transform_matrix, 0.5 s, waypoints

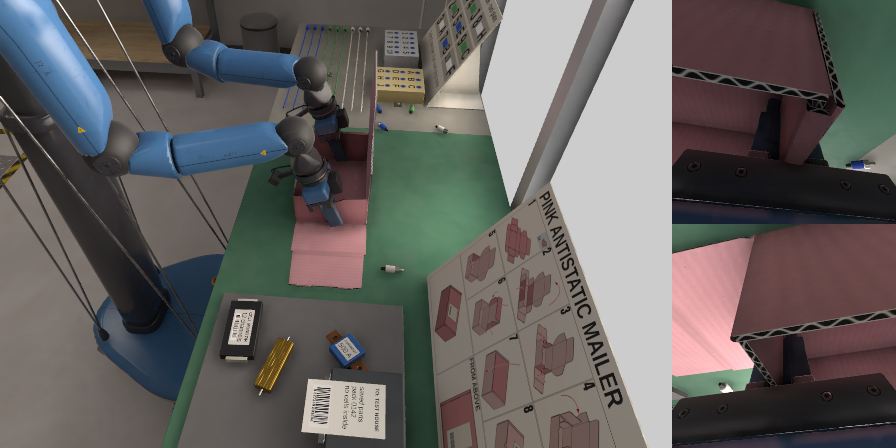R 520 -115 19, 35 1 -94, -2 100 0, 7. L 516 114 21, 33 0 -94, -2 100 -1, 14. Base. Camera 569 -814 731, -5 69 -72, 100 8 1
right matrix: -0.937 -0.020 0.350 0.520 -0.019 1.000 0.007 -0.115 -0.350 0.000 -0.937 0.019; gripper: 0.007
left matrix: -0.945 -0.016 0.328 0.516 -0.017 1.000 -0.001 0.114 -0.328 -0.006 -0.945 0.021; gripper: 0.014
base: 0.000 0.000 0.000

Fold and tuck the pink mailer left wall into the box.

right matrix: -0.959 -0.020 0.284 0.516 -0.020 1.000 0.002 -0.117 -0.284 -0.004 -0.959 0.065; gripper: 0.078
left matrix: -0.942 -0.016 0.336 0.515 -0.018 1.000 -0.001 0.114 -0.336 -0.007 -0.942 0.008; gripper: 0.004
